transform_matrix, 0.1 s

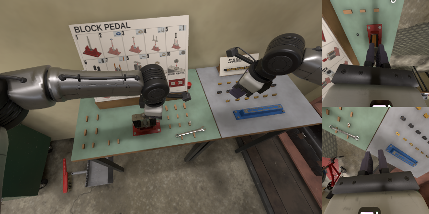R 480 -317 202, 13 12 -98, 66 -75 0, 17. L 466 -25 141, 0 0 -100, -97 22 -1, 10. Base. Head -8 60. Camera 226 -10 604, 49 -7 -87, -14 -99 0
right matrix: 0.736 0.665 0.129 0.480 0.654 -0.747 0.116 -0.317 0.174 -0.001 -0.985 0.202; gripper: 0.017
left matrix: -0.223 -0.975 0.005 0.466 -0.975 0.223 -0.003 -0.025 0.002 -0.005 -1.000 0.141; gripper: 0.010
base: 0.000 0.000 0.000
head: -0.144 1.049

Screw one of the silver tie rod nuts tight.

right matrix: 0.736 0.665 0.129 0.481 0.654 -0.747 0.117 -0.317 0.174 -0.001 -0.985 0.203
left matrix: -0.693 -0.721 0.004 0.460 -0.721 0.693 -0.001 -0.020 -0.002 -0.003 -1.000 0.141; gripper: 0.008
